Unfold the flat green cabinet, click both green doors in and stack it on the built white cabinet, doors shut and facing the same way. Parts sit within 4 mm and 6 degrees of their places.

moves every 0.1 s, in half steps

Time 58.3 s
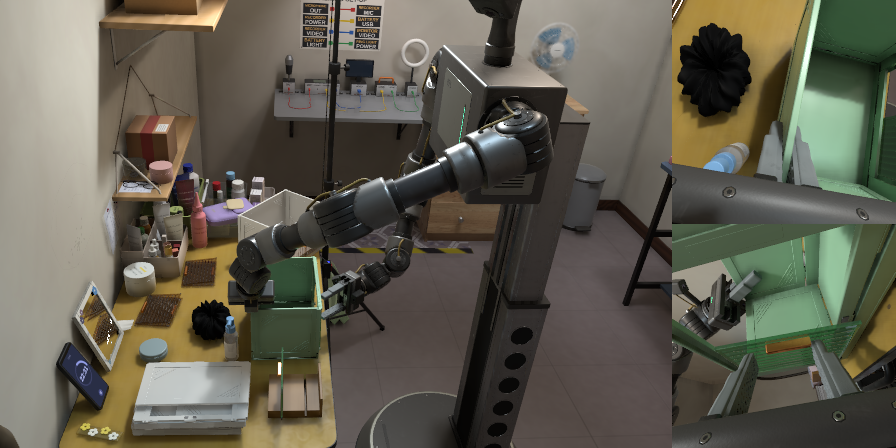C529 R507750577430499428500600499056e574698662 L462742563495586550600500509006e515644512

R505500488500502500500
R510500477500504500500
R511500467500504500500
R507500465
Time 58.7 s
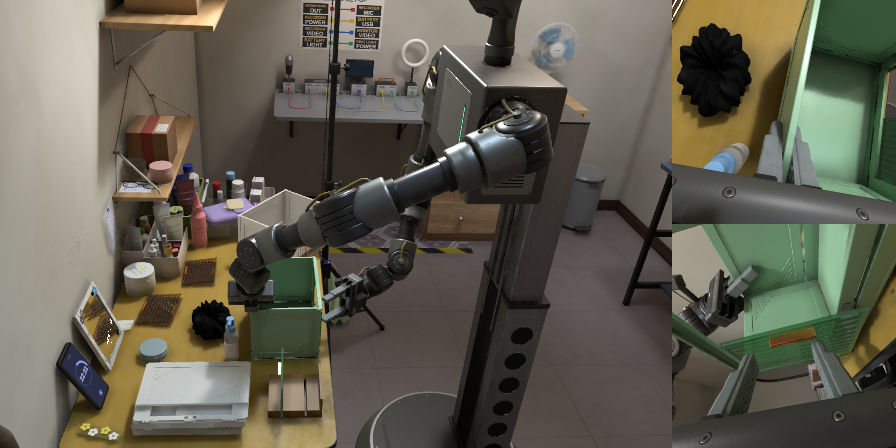C529 R508750573429499430500600499056e575699658 L462742563495586550600500509006e515644512

R504498460
R501500464
R497500472
R492500483
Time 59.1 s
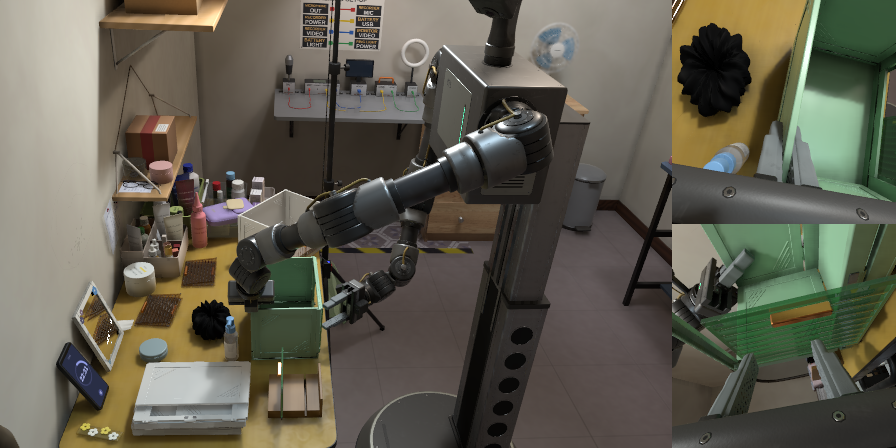C529 R509750567429499430500600499056e575699650 L462742563495586550600500509006e515644512

R491500493 L502500500
R490500497 L506500501
R490500499 L508500501
R488498499 L510500501
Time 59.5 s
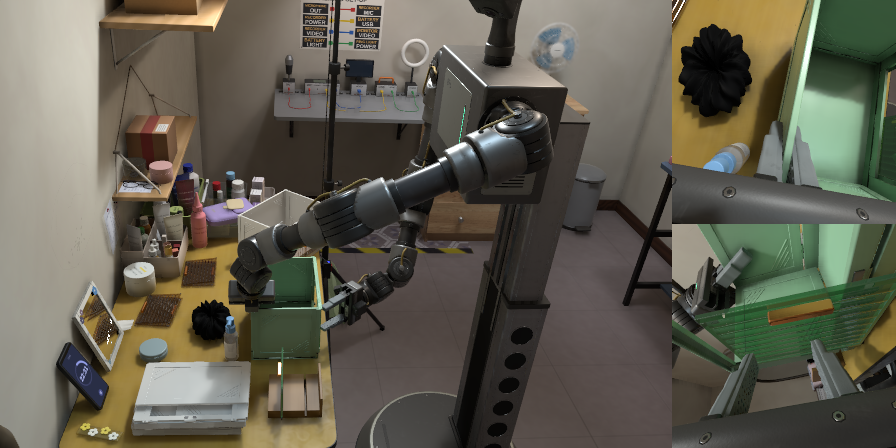C529 R508750565429500430500600499056e574699649 L462742563494586550600501509006e515643511

R484498499 L512502501
R482498498 L516502503
R480498500 L518504504
R476498500 L522506504
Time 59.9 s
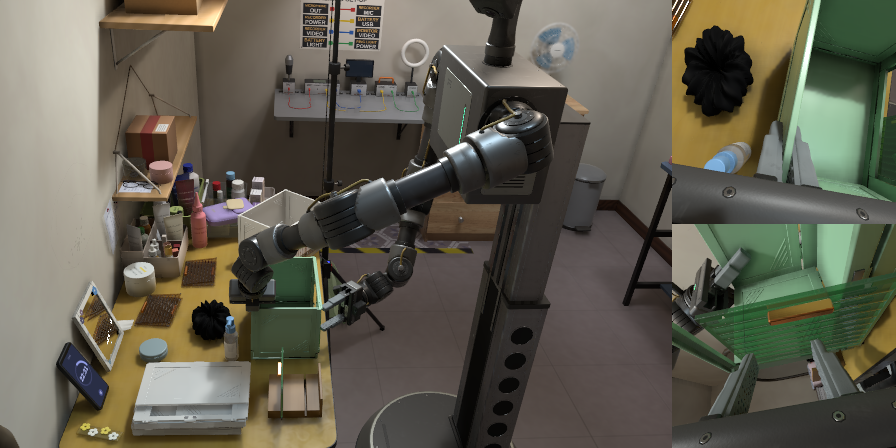C529 R507750565429499429500600499056e574699649 L462742563493586550600503510006e515643509

hold
hold
hold
R474498500 L524508506
R472498499 L526508506
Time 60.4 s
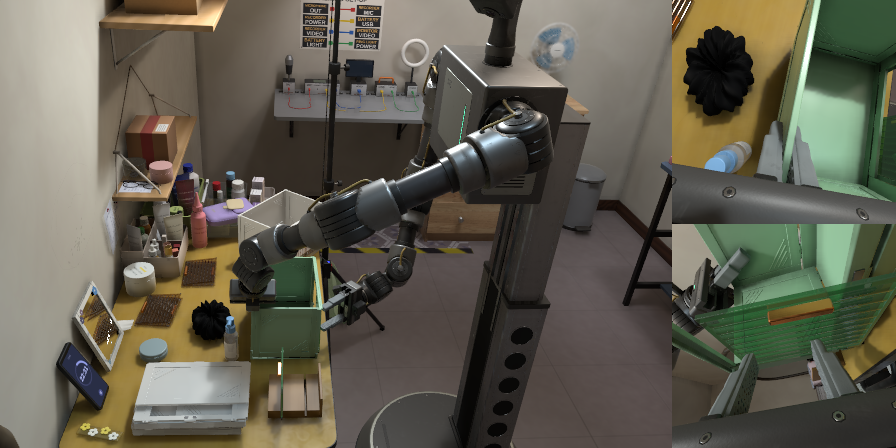C529 R507750565430499429500600499056e574699649 L462741563492586550599503510006e515643508

R470498499
hold
hold
R468498499 L528512507
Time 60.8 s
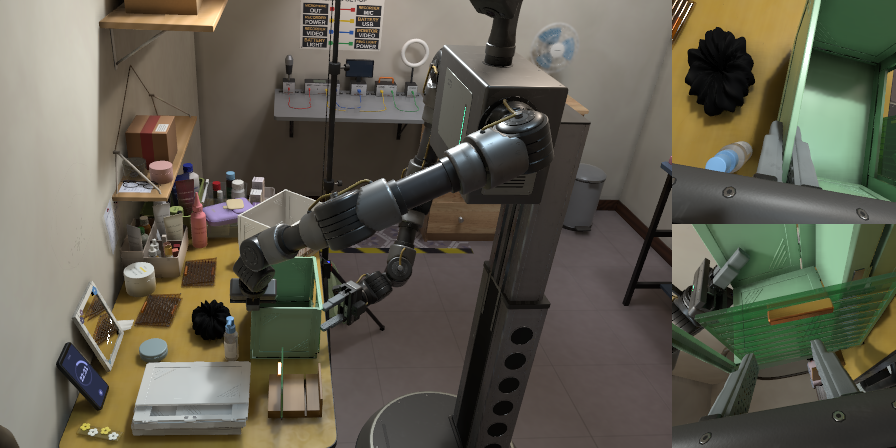C529 R507750565430499429499600499056e574699649 L462741563491586550599504510006e515643507

R466498499 L530512507
hold
hold
hold
R470498499 L525514508
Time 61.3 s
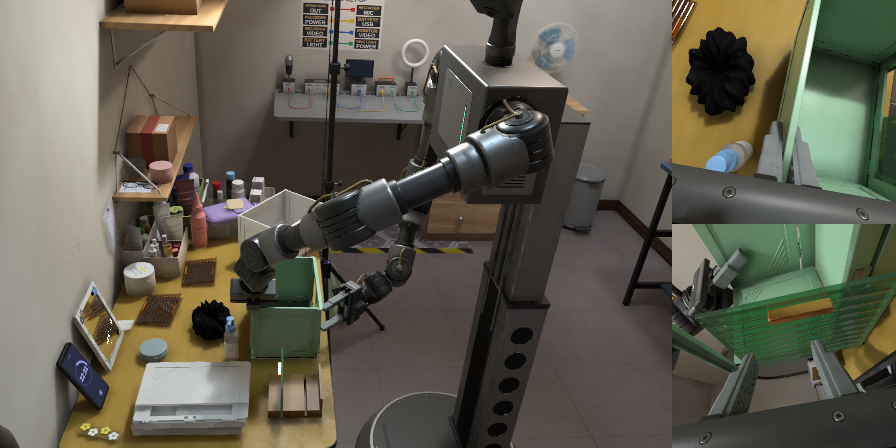C529 R507750565430499428499600499056e573698649 L462741563491586550599504510006e515642507

R474498500 L523514508
R478498500 L519512508
R484498501 L515512507
R488498501 L513510507
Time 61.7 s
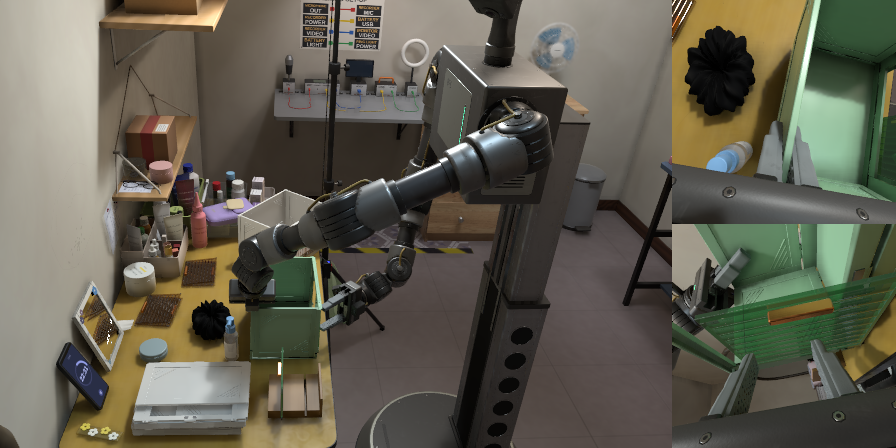C529 R507750565430499429499600499056e574699649 L462741563492586550599503510006e515643509

R492498499 L510508505
R498498500 L508506505
R500498500 L504504502
R500498500
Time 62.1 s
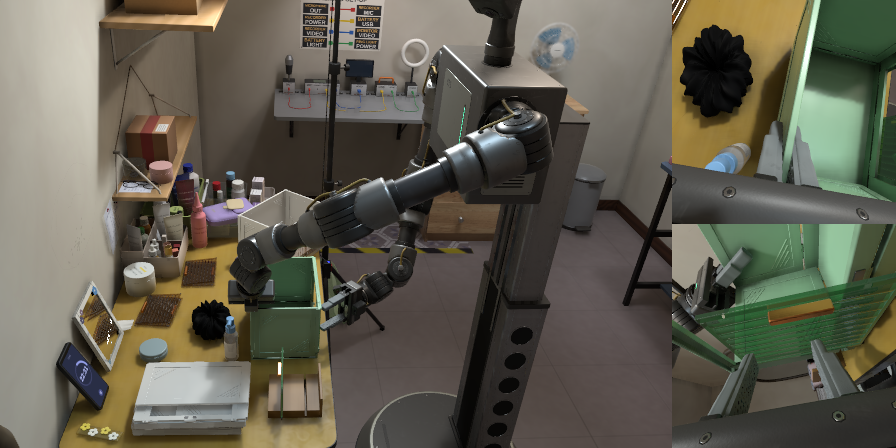C529 R507750565429499430500600500056e574699649 L462742563495586550600501509006e515644511

hold
hold
R500498500498500500500
R500498500496500500500
R502498500496500498500
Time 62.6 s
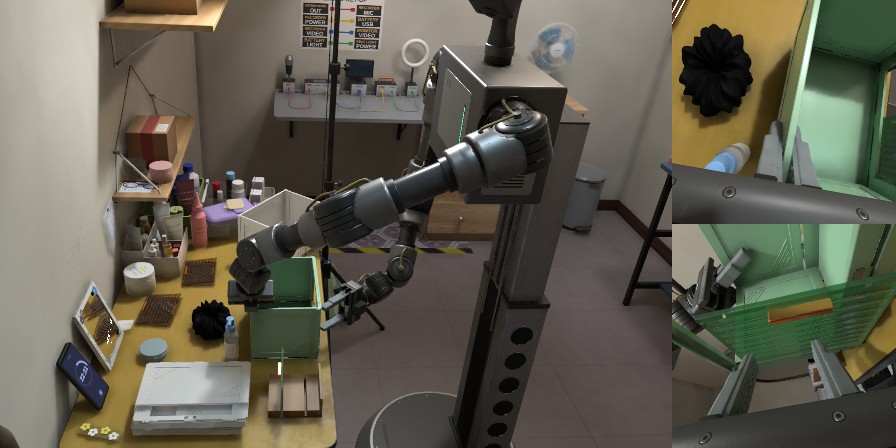C529 R507750565429499430500600498056e575699649 L462742563495586550600501509006e515644512

R502500502496500498500
R501506508
R499514516
R498518522
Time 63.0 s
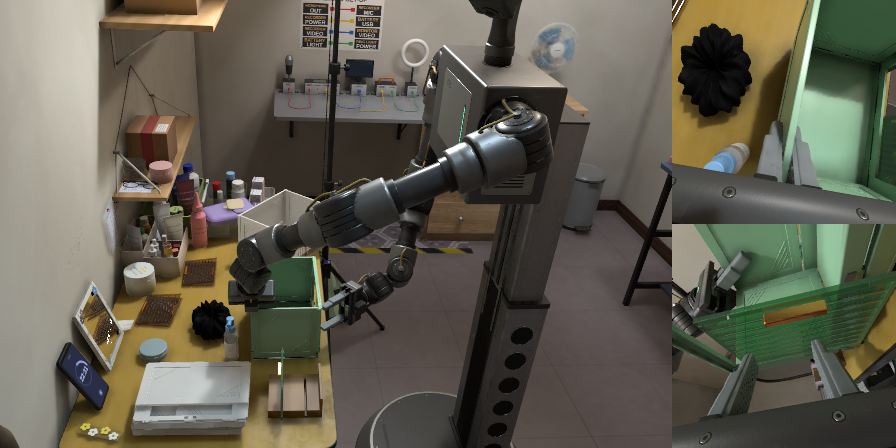C529 R507751567429499430501600497056e575699649 L462742563495586550600500510006e515644512

R498518524
R498516524
R498514522
R500508522
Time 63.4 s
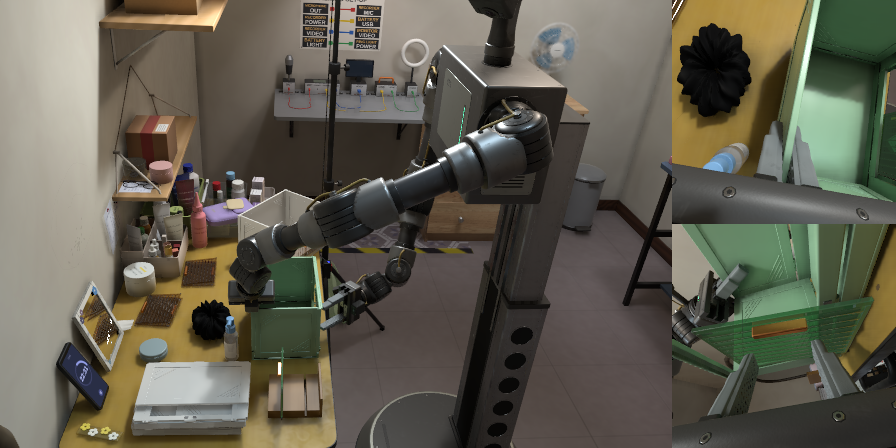C529 R507754571429499430501600497056e575699649 L462742563495586550600500510006e515644512

R498504522
R498502522
R498500524e493500515
R498500524
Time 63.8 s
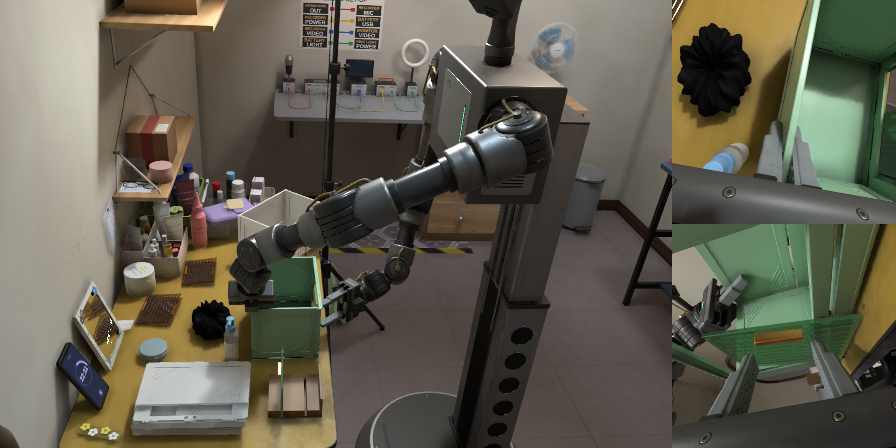C529 R507755576429499430501600497056e575699652 L462742563495586550600500510006e515644512

R498500522
R501500514
hold
R500500500
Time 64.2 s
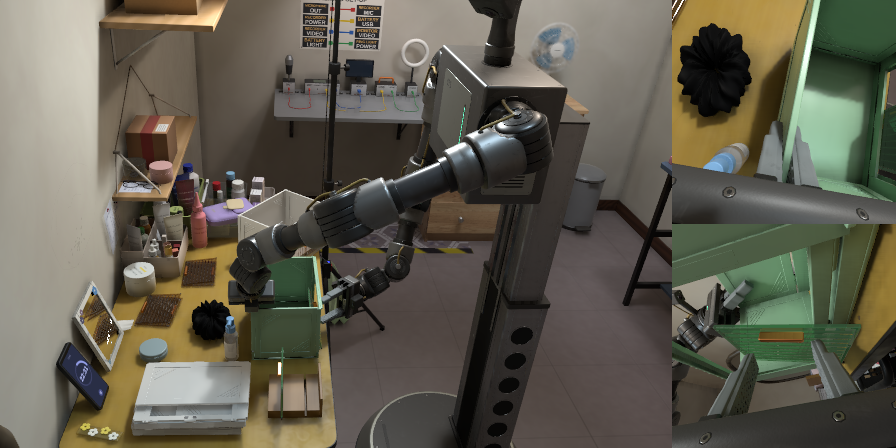C529 R506755579429499430501600497056e574699655 L462742563495586550600500509006e515644512

R500500500
hold
L500500500500500500528
hold
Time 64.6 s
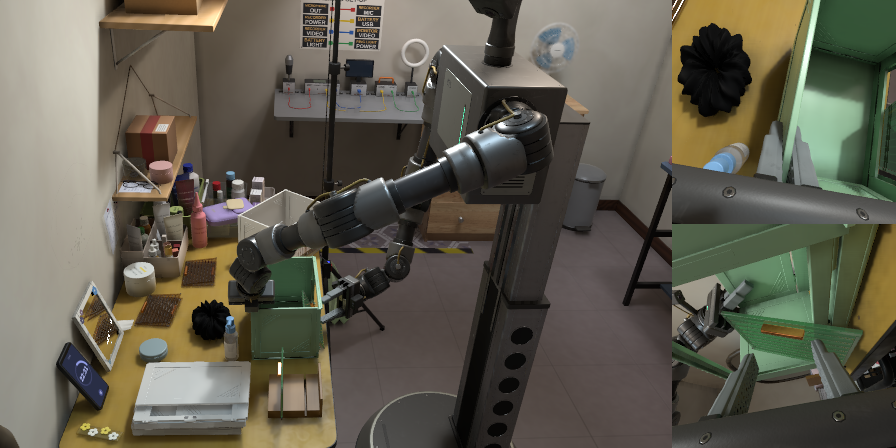C529 R506755579429499430501600497056e574699655 L462742563495586550600500510006e515644512

hold
hold
hold
hold
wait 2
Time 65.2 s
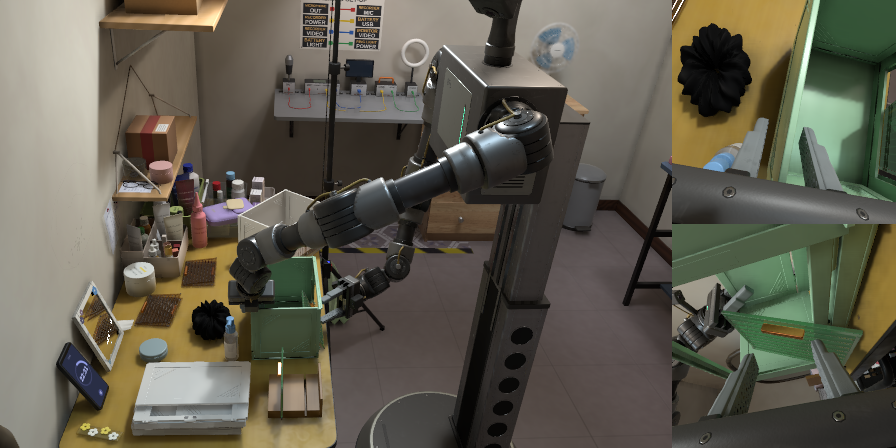C529 R506755579429499430501600497056e574699655 L462742563495586550600500510034e515644512

L501482490
L503450472
L504426456498500500500e489434425
L508422455498500496500
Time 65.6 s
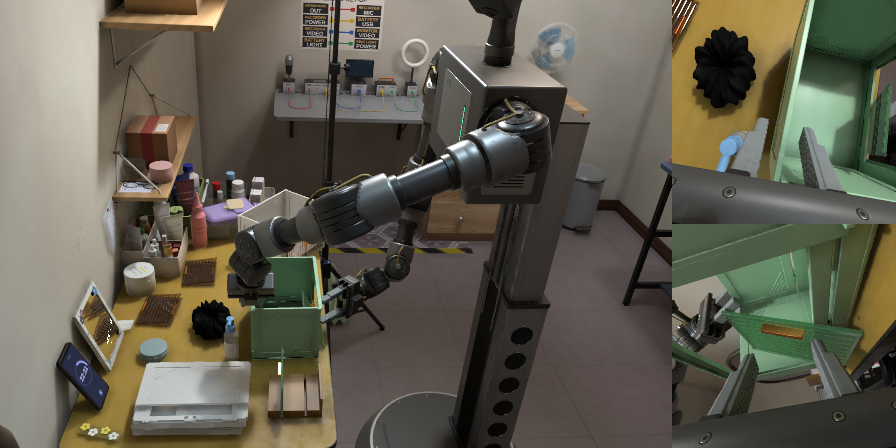C529 R506755579429499430501600497056e574699655 L462732558495587549600500510034e514637502

L519436470495502491500
L531458493492504483500
L543480514484506476500
L552496527481506470500
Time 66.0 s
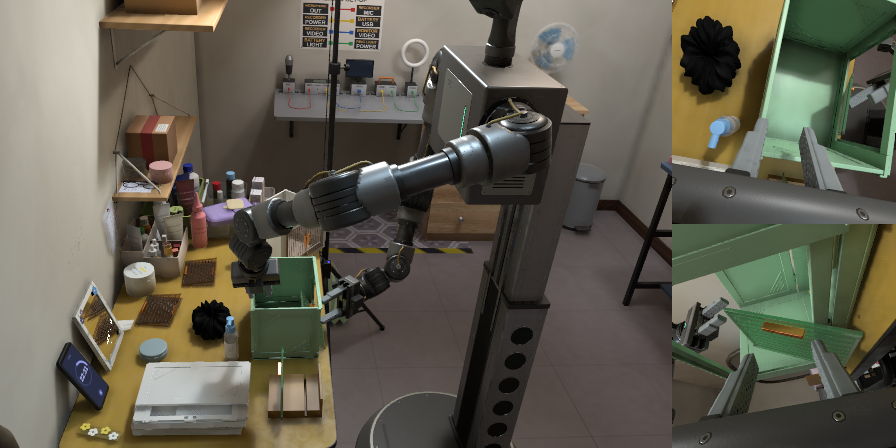C529 R506755579429499430501600497056e574699655 L468725556504590544599491508034e512627499

L559504534477506468500
L563506536477506466500
L559504534477506468500
L559506534477506468500
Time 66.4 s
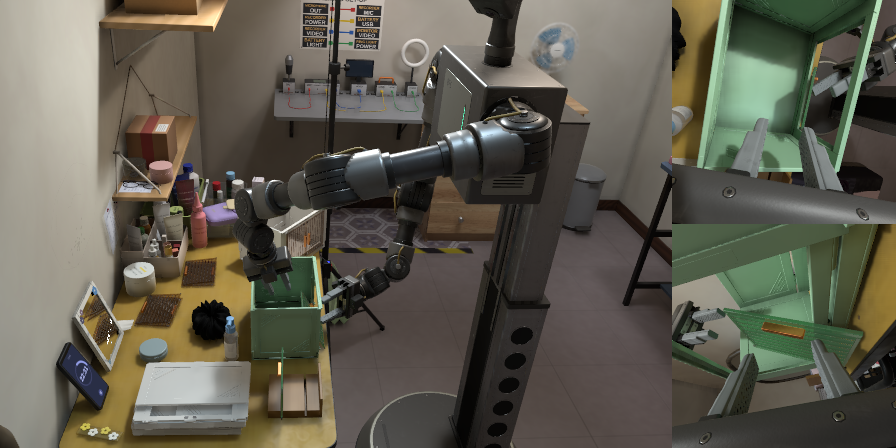C529 R506755579429499430501600497056e574699655 L481726563529592527594468507034e508626516

L555516531480504474495
L550528529486504481500
L542542520491502487500
L535554515
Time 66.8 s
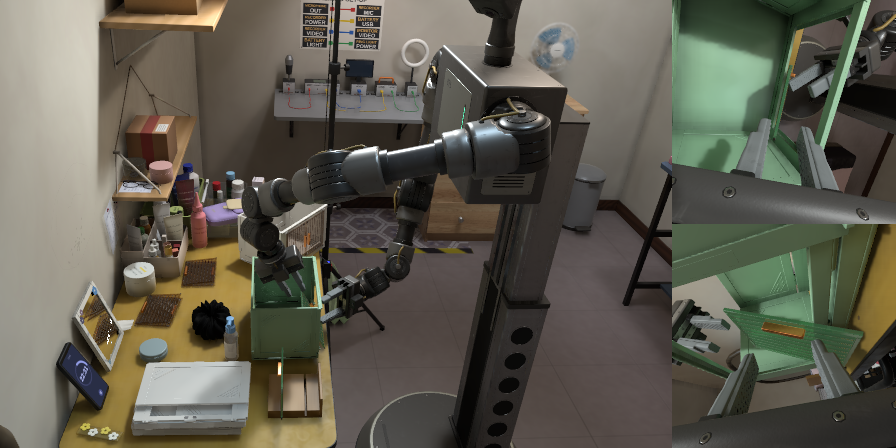C529 R506755579429499430501600497056e574699655 L491732568541589519590457509029e509631531

L525550508
L512528505
hold
hold
hold
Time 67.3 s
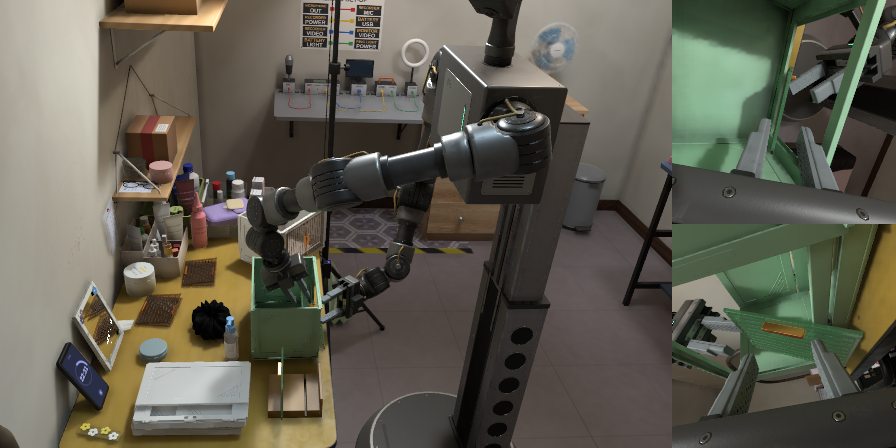C529 R506755579429499430501600497056e574699655 L493737569541589519590457509029e511636533

L500508498500500498500
L502518498500500496500
L504524498499500494500
L504522500
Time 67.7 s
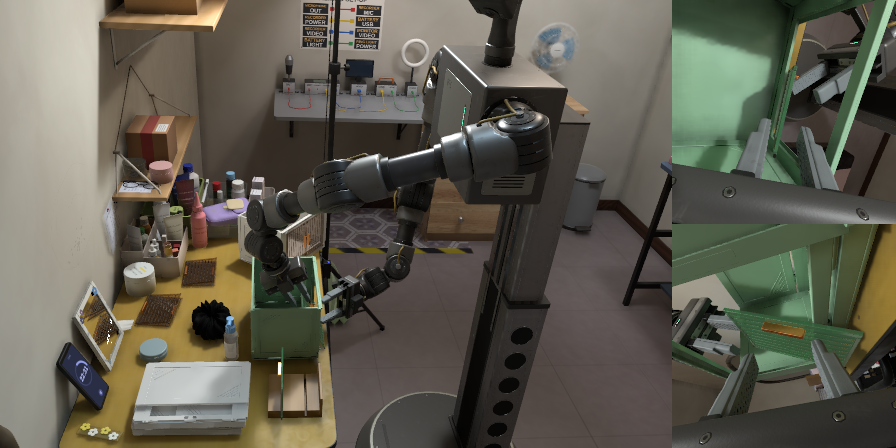C529 R506755579429499430501600497056e574699655 L493740569543588519589455509029e513639538

L504522502500500498500
L508522503
L510522505
L510518503
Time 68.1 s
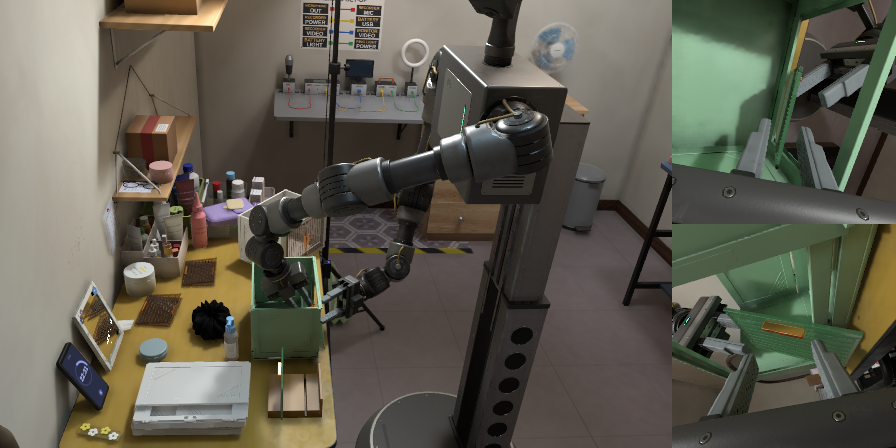C529 R506755579429499430501600497056e574699655 L495744569544588519588454509029e515643541

L508512503
hold
hold
L498500500500500500472
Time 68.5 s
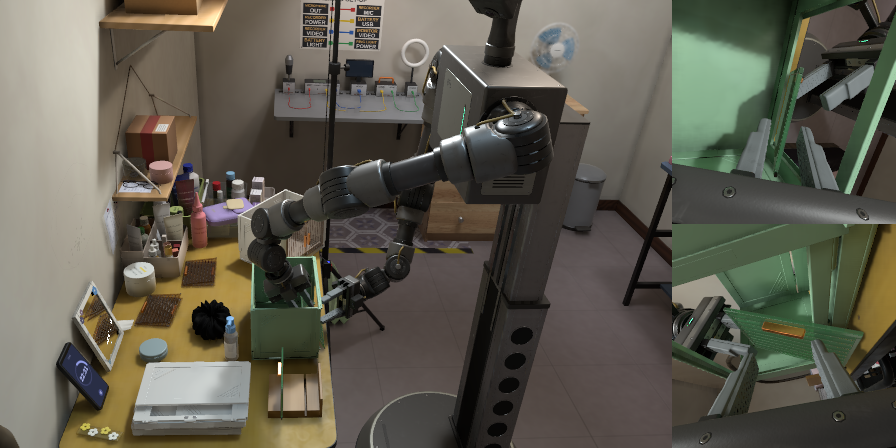C529 R506755579429499430501600497056e574699655 L496746570544588519588454509029e515645541

hold
hold
hold
hold
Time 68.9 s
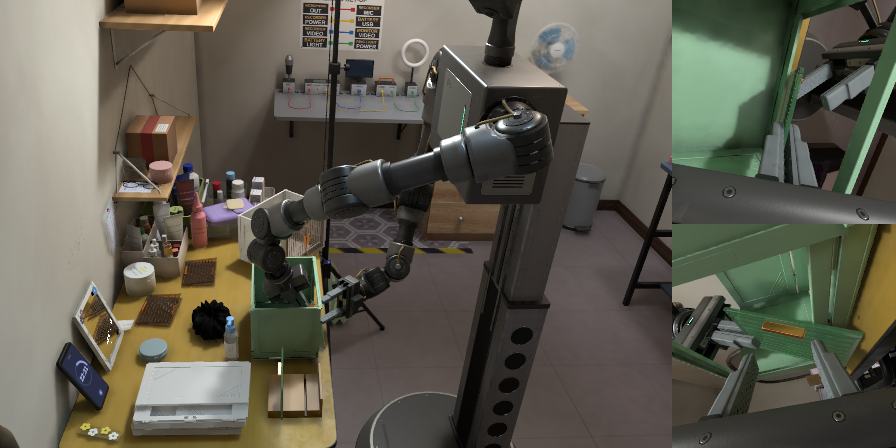C529 R506755579429499430501600497056e574699655 L495746570544588519588454509004e516645542

hold
hold
L500500500
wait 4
R496500504501498488500
R495500506502498474500
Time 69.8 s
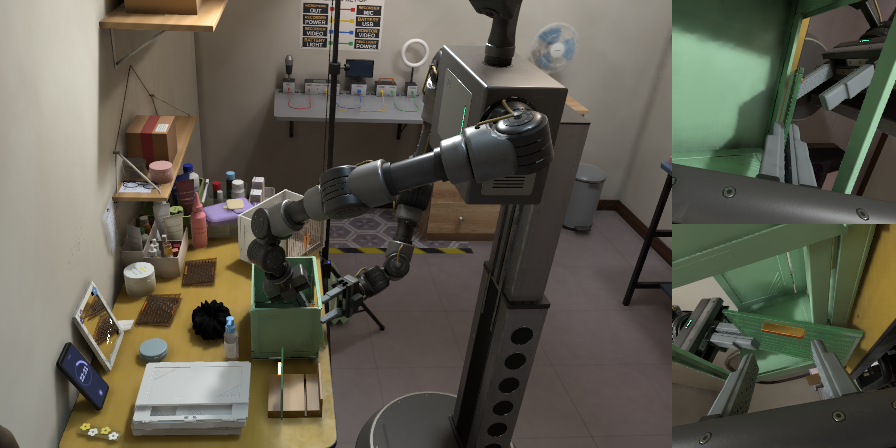C529 R506755579429503429506600497056e574699657 L496746570544588519588454509003e516645542

R495500510503498466500
R497500508503498466500
R493500507503498466500
R491500507503496466500
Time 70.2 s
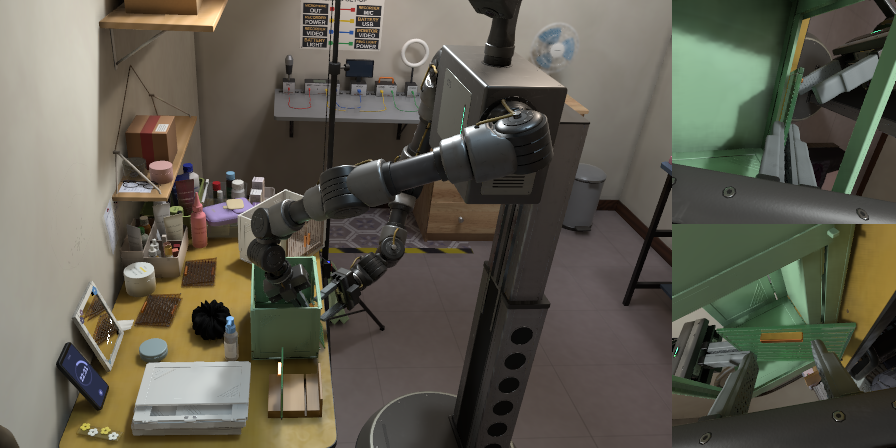C529 R505755581433521429530595499056e569697671 L495746570544588518588454509003e516645542

R489502507503496466500
R489502507503498468500
R494502503502498478500
hold
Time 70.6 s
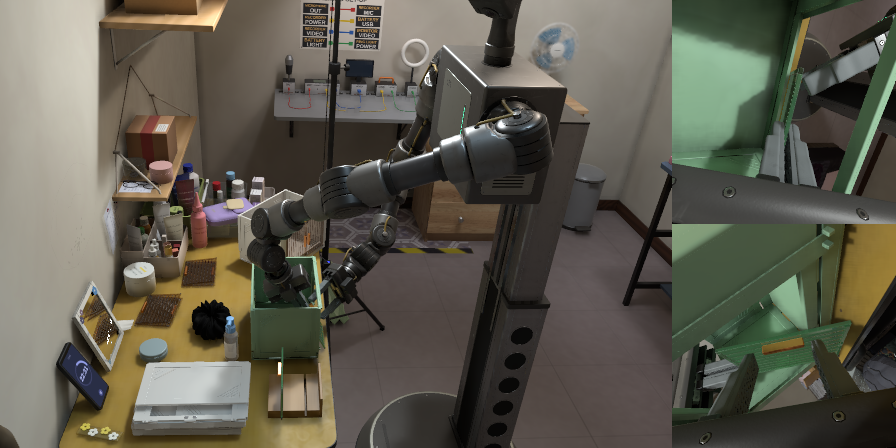C529 R503755582439534428547588502056e564694678 L495746570544588519588454509003e516645542

hold
hold
R500502500
R498502502
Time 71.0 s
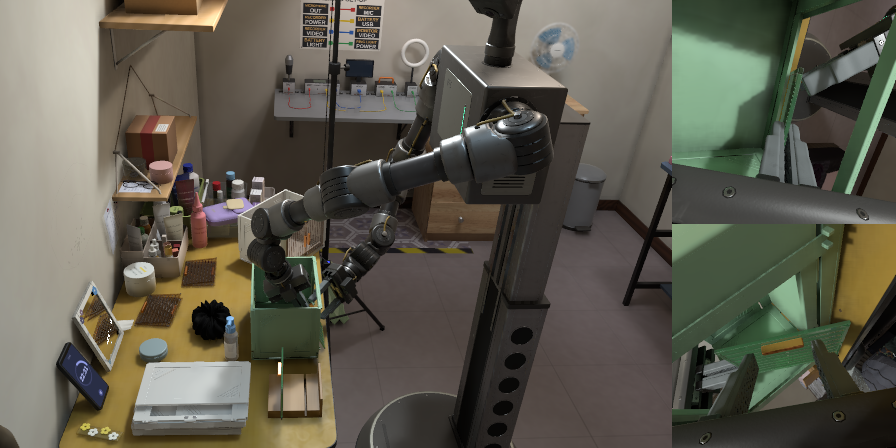C529 R503755582439534428547588502056e564694679 L496746570544588519588454509003e516645542

R496502502
R496502502
R498502500
hold
hold
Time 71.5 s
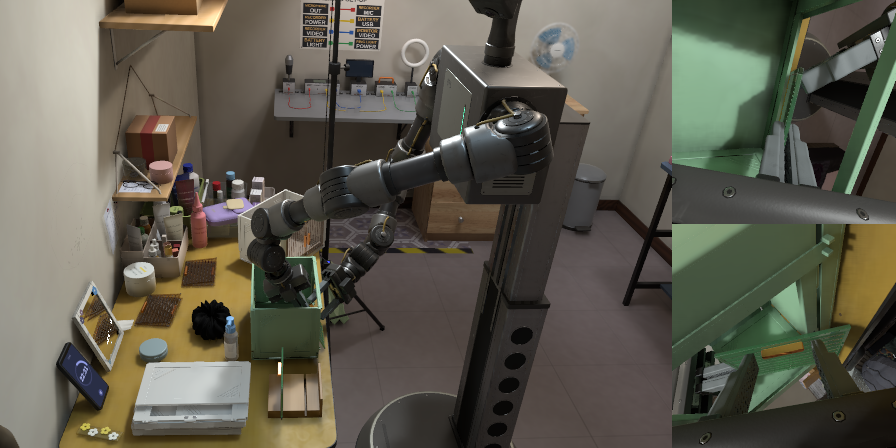C529 R502756582439534428547588502056e564694678 L496746570544588519588454509003e516645542

R500500500500502500460
R500500500500502500460
R500500498500500500460
R500500498500500500460
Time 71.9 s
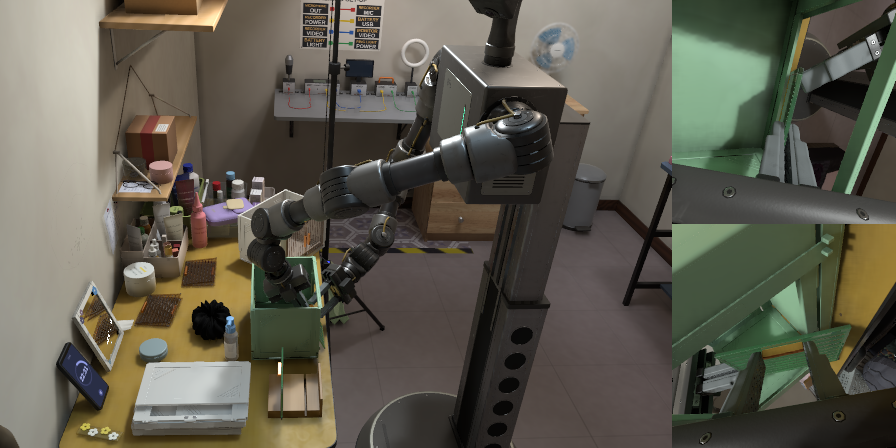C529 R502756582439534429547588501041e564694678 L496746570544588519588454509003e516645542

R500500498500500500490
R500500500500500500490
R500500500500500500490
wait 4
L500500500500500500525
hold
hold
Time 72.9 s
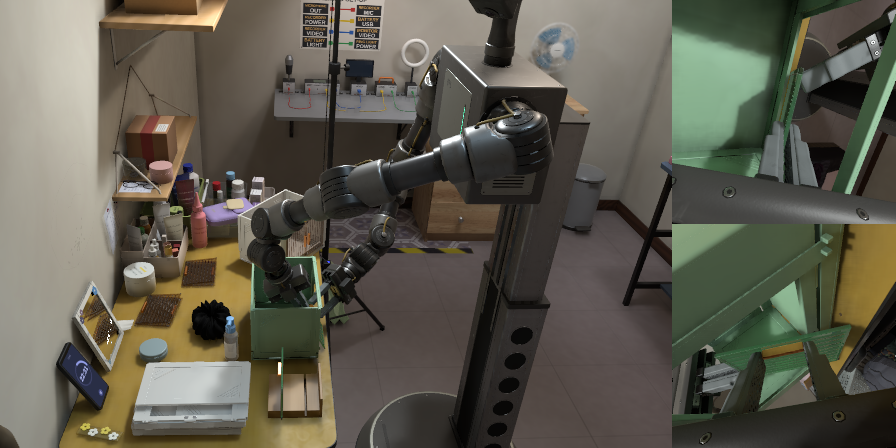C529 R502756582438534429547588501041e564694678 L495746570544588518588454509011e516645542

hold
hold
hold
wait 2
L492484497
